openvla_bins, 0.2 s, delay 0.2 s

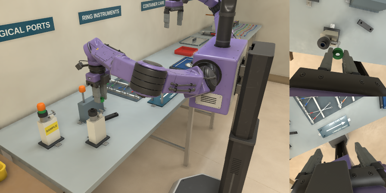R 157 -397 1288, 0 88 47, 74 -31 59, 94. L -187 6 994, 0 88 47, 55 -39 73, 29. Base. Camera 671, 0 -89 -47

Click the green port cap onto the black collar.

128 128 128 128 128 128 255 126 130 125 128 127 127 0 128 128 128
